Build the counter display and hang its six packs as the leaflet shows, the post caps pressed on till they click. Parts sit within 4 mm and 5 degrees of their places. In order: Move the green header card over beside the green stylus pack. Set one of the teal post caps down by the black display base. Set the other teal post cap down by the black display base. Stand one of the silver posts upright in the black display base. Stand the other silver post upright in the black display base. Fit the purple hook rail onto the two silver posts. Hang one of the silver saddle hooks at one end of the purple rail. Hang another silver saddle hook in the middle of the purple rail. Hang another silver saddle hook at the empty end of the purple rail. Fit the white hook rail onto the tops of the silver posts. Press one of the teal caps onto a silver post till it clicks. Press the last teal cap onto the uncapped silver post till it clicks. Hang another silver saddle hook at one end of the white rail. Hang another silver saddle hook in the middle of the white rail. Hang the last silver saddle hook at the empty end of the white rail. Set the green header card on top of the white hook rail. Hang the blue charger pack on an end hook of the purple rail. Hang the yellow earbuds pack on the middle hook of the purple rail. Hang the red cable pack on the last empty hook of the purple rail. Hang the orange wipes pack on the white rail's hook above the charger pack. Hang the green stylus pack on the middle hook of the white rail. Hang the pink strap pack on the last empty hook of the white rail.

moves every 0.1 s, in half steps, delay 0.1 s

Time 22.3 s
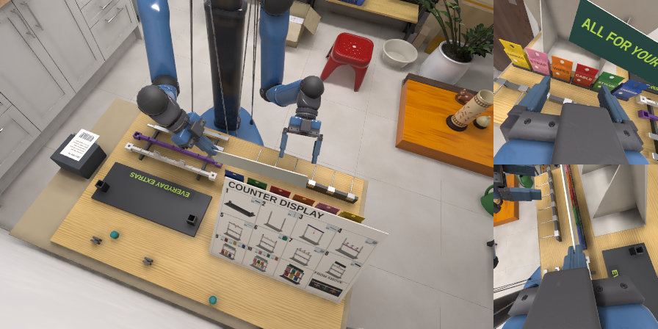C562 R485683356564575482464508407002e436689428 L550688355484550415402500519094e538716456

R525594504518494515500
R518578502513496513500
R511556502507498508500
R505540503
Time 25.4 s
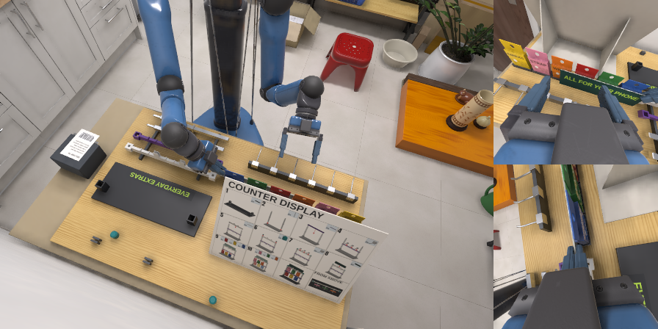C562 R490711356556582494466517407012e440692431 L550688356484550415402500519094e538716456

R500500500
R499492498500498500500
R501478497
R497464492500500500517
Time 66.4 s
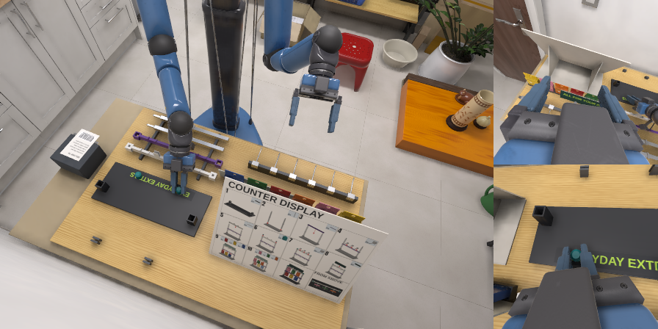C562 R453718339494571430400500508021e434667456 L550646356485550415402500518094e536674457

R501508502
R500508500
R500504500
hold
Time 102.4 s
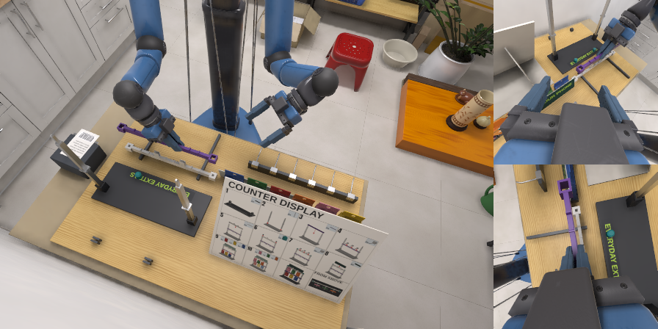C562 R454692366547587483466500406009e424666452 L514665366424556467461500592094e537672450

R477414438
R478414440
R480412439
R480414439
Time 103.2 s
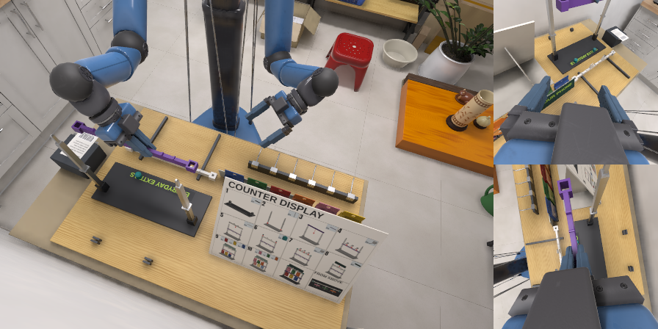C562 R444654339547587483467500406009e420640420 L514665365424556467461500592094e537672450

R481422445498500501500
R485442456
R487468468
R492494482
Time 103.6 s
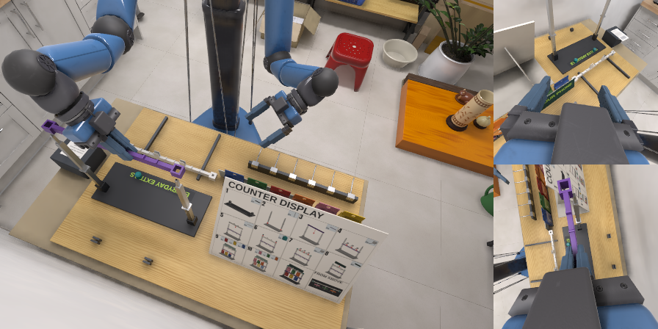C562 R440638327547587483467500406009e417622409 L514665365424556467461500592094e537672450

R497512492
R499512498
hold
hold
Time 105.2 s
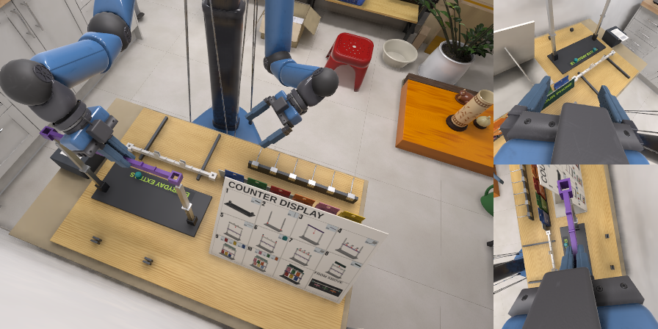C562 R439641325547587484466500406009e417620409 L514665365424556467461500592094e537672450

R500510500
R500508500
R498508501
R498510501
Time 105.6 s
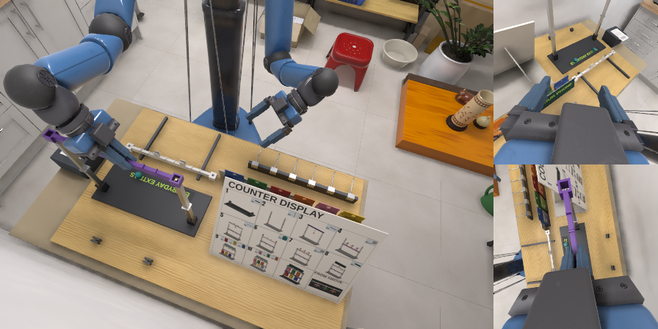C562 R439644325547587484467501406009e417621409 L514665366424556467461500592094e537672450

R500510500
R501510502
R501510502
R501510502
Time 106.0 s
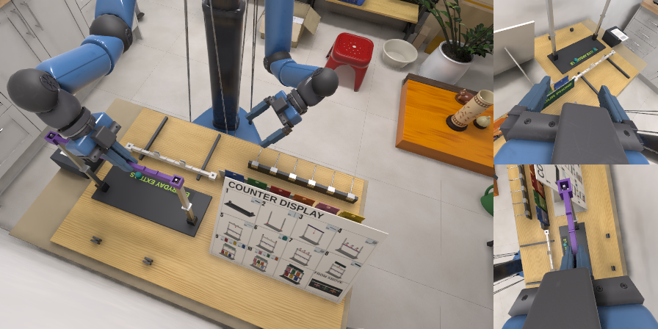C562 R439646325547587484467500406009e417622410 L514665365424556467461500592094e537672450

R500510500
R500510500
R498508501
R498508501
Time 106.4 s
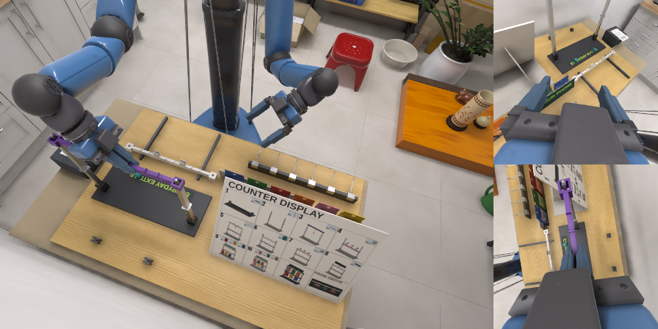C562 R439649325547587484467501406009e417623410 L514665366424556467461500592094e537672450

R500508500
R501506502
R501504502
R501504502
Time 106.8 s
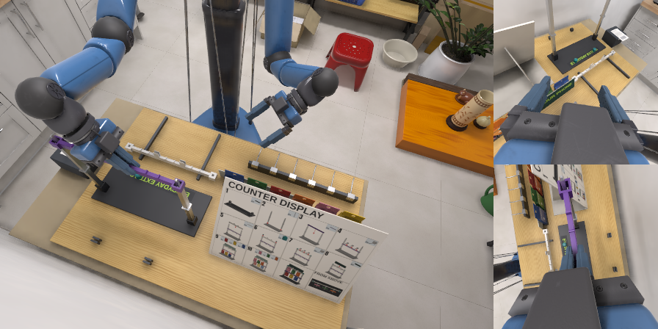C562 R439651325547587484467500406009e417624411 L514665365424556467461500592094e537672450

R501506502
hold
hold
hold
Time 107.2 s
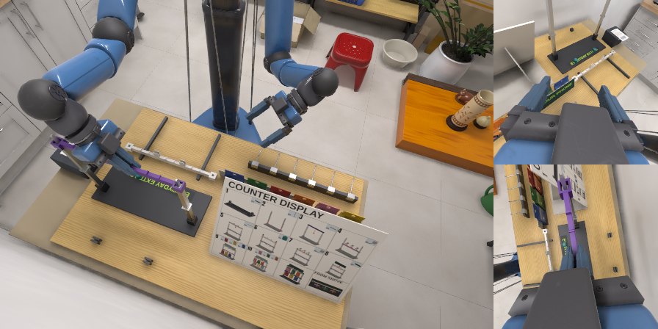C562 R439652325547587484467500406009e417625411 L514665365424556467461500592094e537672450

R500510500
R500524500
R500540500
R500552500
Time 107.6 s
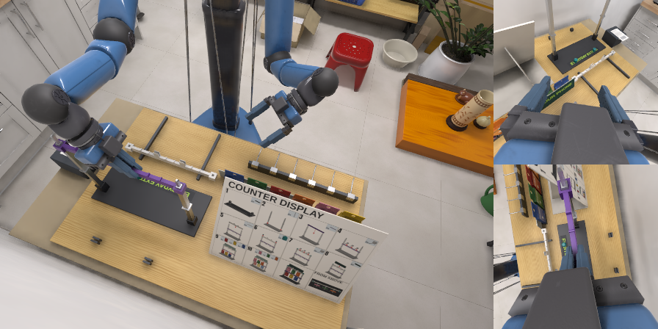C562 R439656325547587484467500406009e417626411 L514665366424556467461500592094e537672450

R498558501
R499558503
R501556502
R500556500
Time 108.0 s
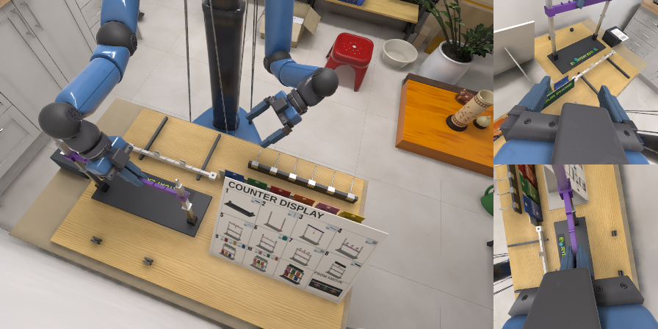C562 R439669325547586484467501406009e417629413 L514665365424556467461500592094e537672450

R500554500
R500548500
R500536500
R499526503
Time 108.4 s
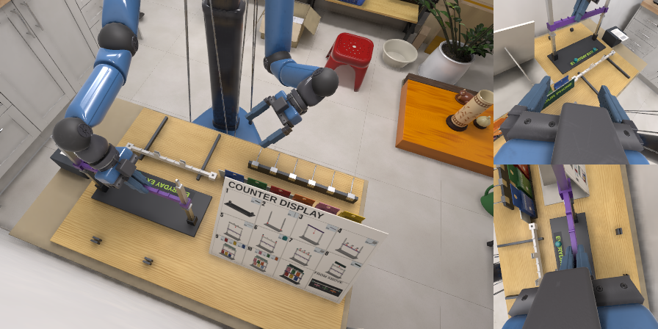C562 R439680325547587484467501406009e417631414 L514665365424556467461500592094e537672450

R499518503
R500510500
R500504500
hold
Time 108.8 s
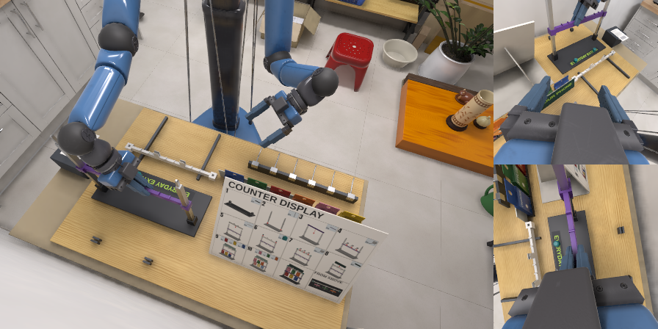C562 R439684325547587483467500406009e417631414 L514665366424556467461500592094e537672450

hold
hold
hold
R500500500
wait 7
R500500500500500500519
hold
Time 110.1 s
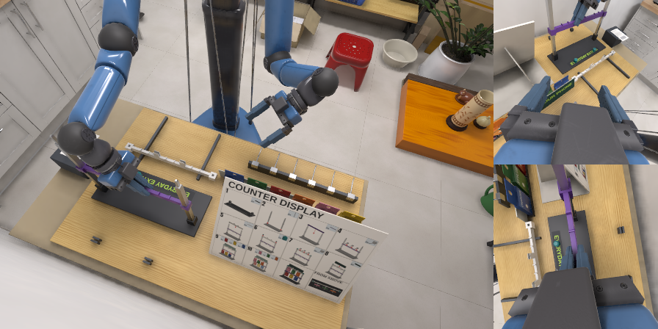C562 R439684325547587484466500406009e417631414 L514665366424556467461500592094e537672450

hold
hold
R500498500
hold
R500496500 L501500502500500500460
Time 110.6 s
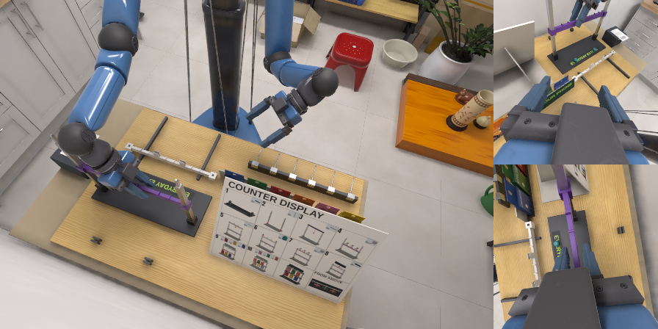C562 R439684325547587484466500406028e417631414 L514665365424556467461500592094e537672450

R500484500 L501506504501496497460
R501470502 L502516506505490496460
R498456507498502501500 L506530511508484493500
R493452517497504499500 L509540514509478490500
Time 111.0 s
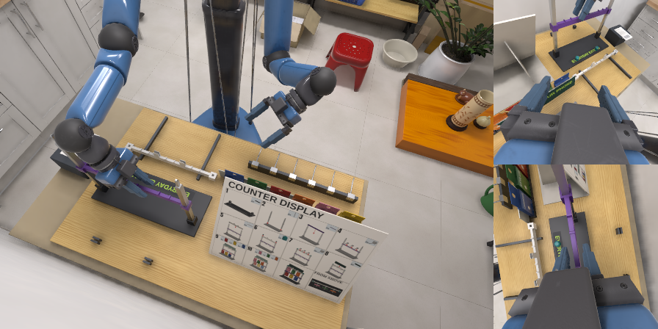C562 R439679325547587483466500406028e417631414 L514667366427558465456498590090e536673452

R485462537495508497500 L510546518511474490460
R475476557492514496500 L511548520513472487460
R465486573490518495500 L511550520513472487472
R459490584487520494500 L511550520513472487500
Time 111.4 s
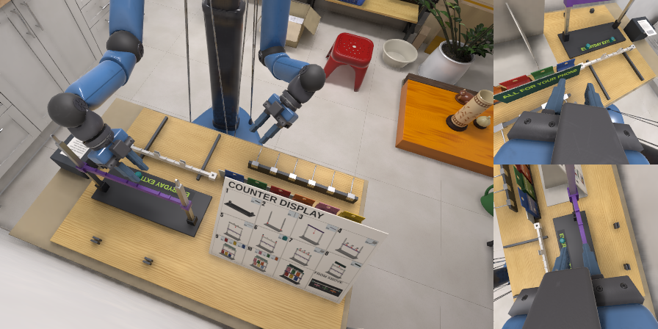C562 R435672334547585475458496409028e416643423 L517678370440567457439496579032e532675462

R453492587489522491500 L511552520513470487500
R449492587489524487500 L513554521513470487500
R451494580489522487500 L514556523513470487500
R457494567492518488500 L513554521513468487500
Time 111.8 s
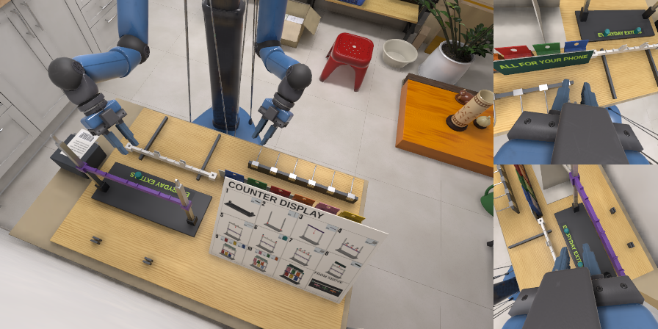C562 R425670353547578459443491419028e413661443 L519690374457577452422495563026e529675473

R467496551493512492500 L513554521515468487500
R475498538496510493500 L513554521515470487500
R470498542496512493500 L511556513511474490500
R457496559494514489500 L506556506510480492500
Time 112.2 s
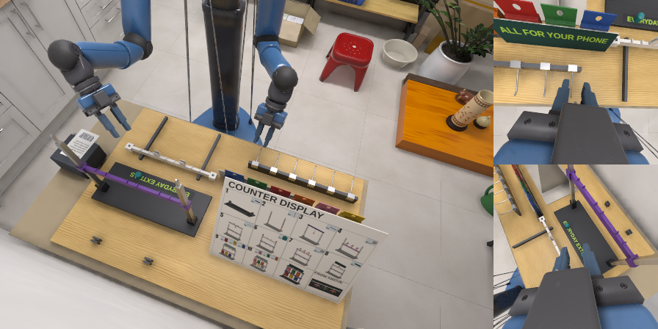C562 R418669364547573450434491425028e412668457 L522702379477585453409498542026e528675482

R447494575492518488500 L502546499506486494500
R443492582492520488540 L498532494
R440490584494520487540 L498518494
R438492584494518487540
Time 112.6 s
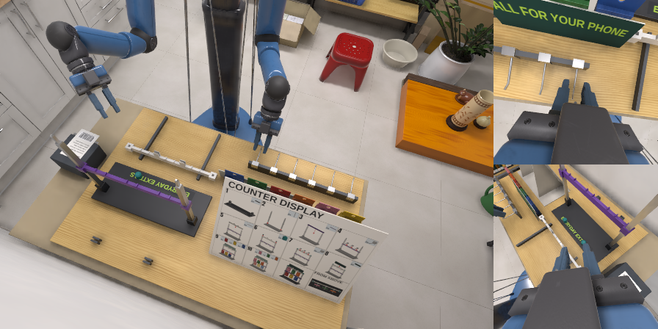C562 R406667381545565439424493436028e413673473 L523711378484587454406500534026e529675484

R440494584494518489540
R440494584497518491540
R441492581497516491540
R445494575497514491539
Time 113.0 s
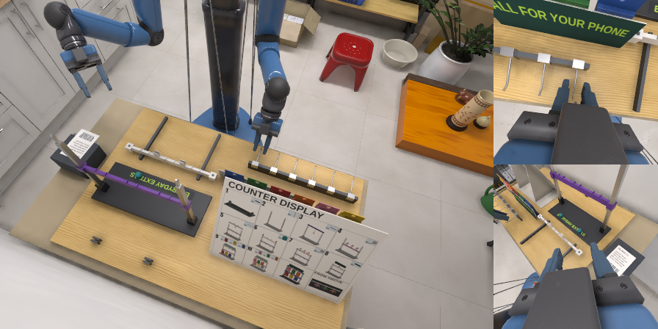C562 R393665400541559430415497448062e417675486 L523712378483587454406500535026e529675483

R460496556497512492500
R474498534499508496500
R487498517
hold
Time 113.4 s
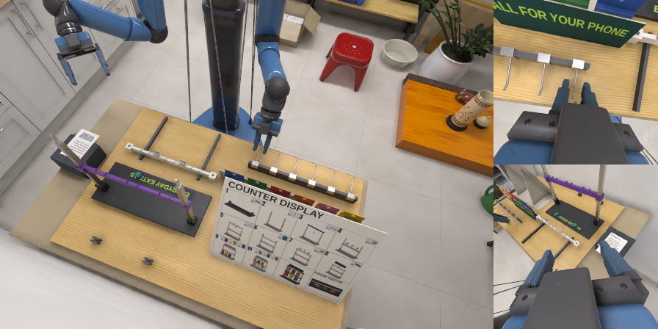C562 R385664411538556426411500454094e420675490 L523711378483587454406500535026e529675483

hold
hold
hold
L498508494
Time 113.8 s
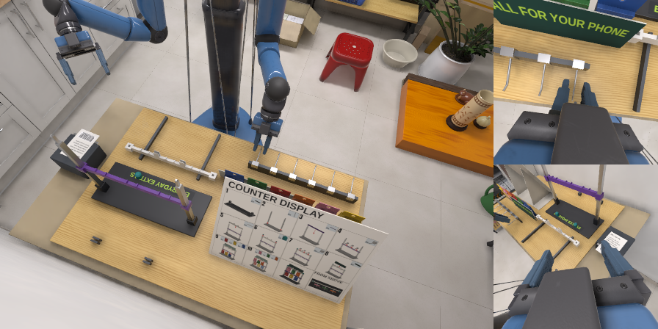C562 R385664412538556426411500454094e420675490 L523712378483587454406500535026e529675483

L496518489500498500500
L495528485
L494532483
L495528485
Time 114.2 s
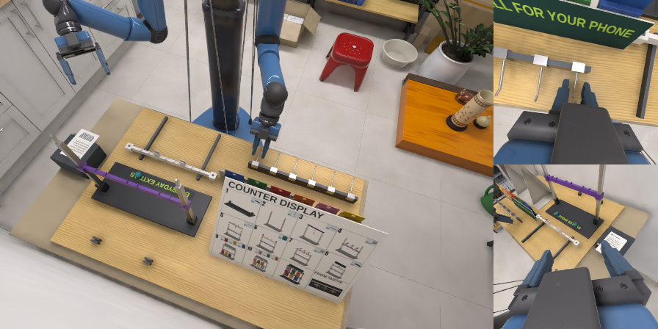C562 R385664412538556426411500454094e420675490 L522716375484587454406500534026e529675482

R500500500 L496520489
L498512494
hold
hold
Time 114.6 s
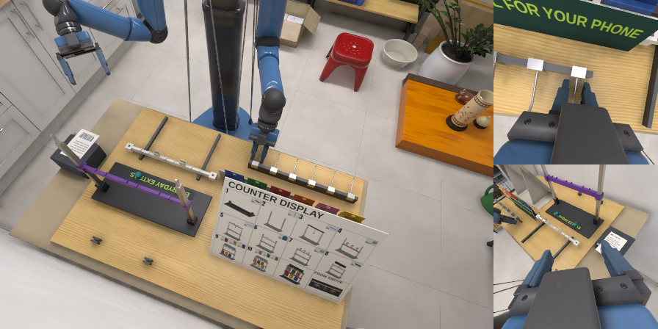C562 R385664412538556426411500454094e420675490 L521720373484587454406500534026e529675480

L500498500500500500474
hold
hold
hold
hold
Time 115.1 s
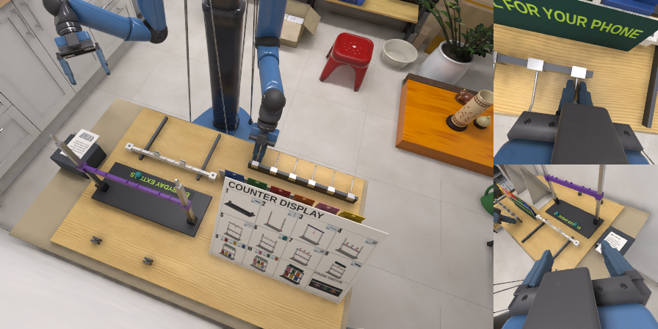C562 R385664412538556426411500454094e420675490 L521720373484587454406500534005e529675480

hold
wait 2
L500486500
L498472501
L496458499
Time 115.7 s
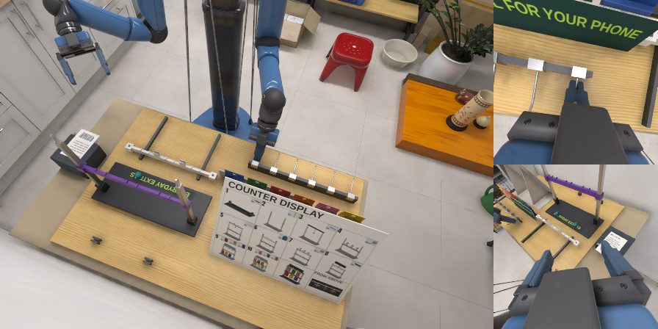C562 R385664412538556426411500454094e420675490 L521719373484587454406500534003e529675480

L489452498
L465456491
L439464482
L418468477
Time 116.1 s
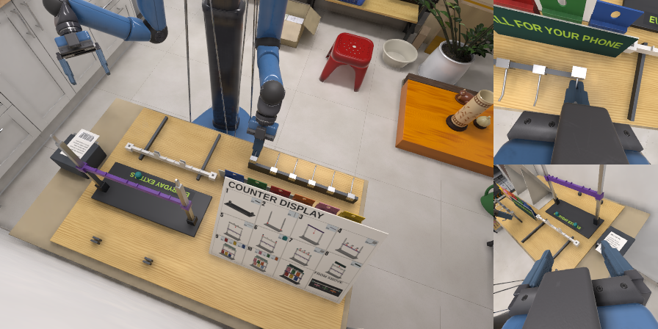C562 R385664412538556426411500454094e420675490 L517710372484587454406500534003e529675477

L406468472
L402468472
L403468474
L403468474
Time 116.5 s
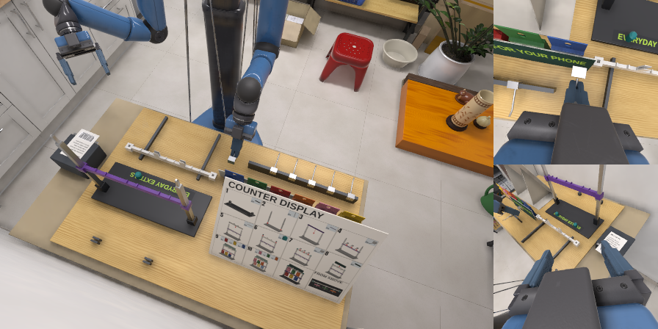C562 R385664412538556426411500454094e420675490 L497703367484587454406501533003e528675467

L400466473
L400466473
L403468474
L403468474
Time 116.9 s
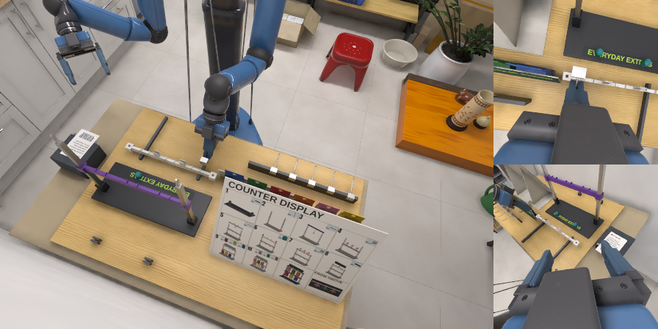C562 R385664412538556426411500454094e420675490 L475695361484587454406501534003e519673454

L403468474
L402466472
L402466472
L403468474
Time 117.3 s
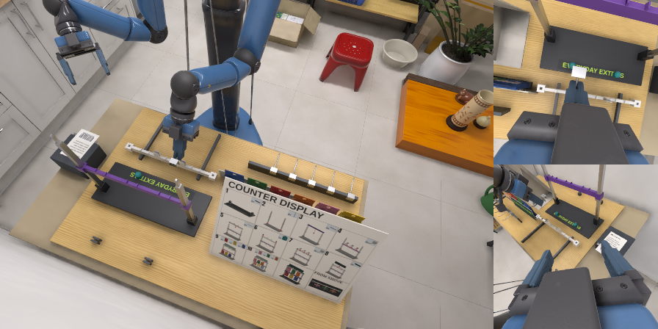C562 R385664412538556426411500454094e420675490 L453688355484587454406501534003e507667442

L403468474
L403466474
L403466474
L403468474
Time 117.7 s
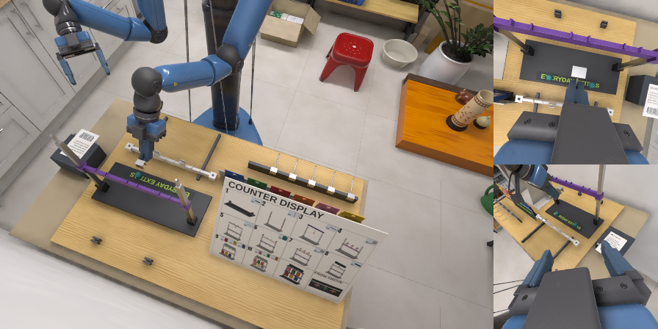C562 R385664412538556426411500454094e420675490 L431681350484587454406501533003e492657432

L407470474
L423480479
L442494486
L470510491
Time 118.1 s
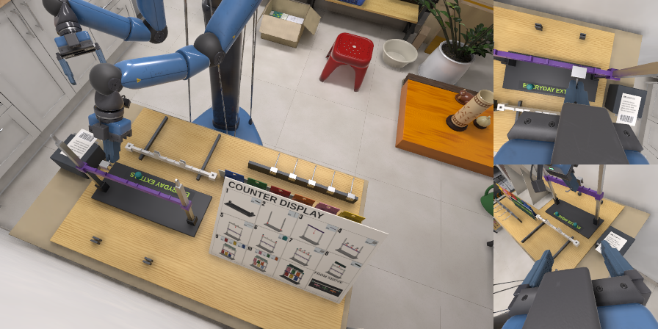C562 R385664412538556426411500454094e420675490 L411676345484587454406501533003e477642425

L488518496501500502500
L497514499
hold
hold
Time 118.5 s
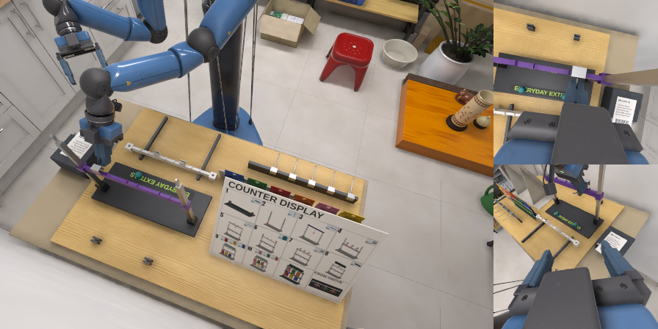C562 R385664412538556426411500454094e420675490 L406678343484587454406500534003e475638424

hold
hold
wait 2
L502502499
L503504501499500498500
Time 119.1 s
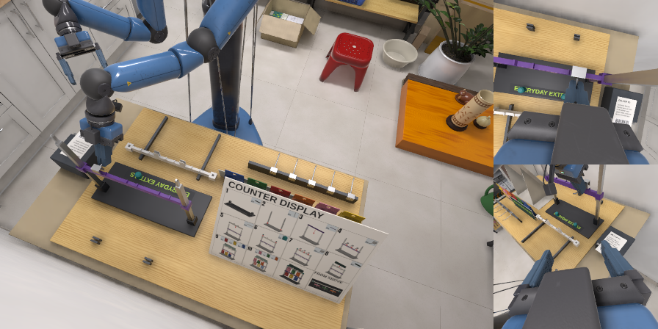C562 R385664412538556426411500454094e420675490 L406678344484587454406500534003e475638424

L503508501497500499500
L500510500
L500510500
L500508500
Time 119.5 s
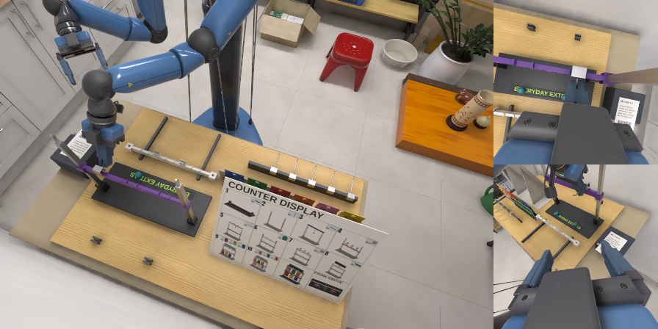C562 R385664412538556426411500454094e420675490 L407680343484587453406501534003e475639424

L501510502
L501510502
L500510500
L500510500
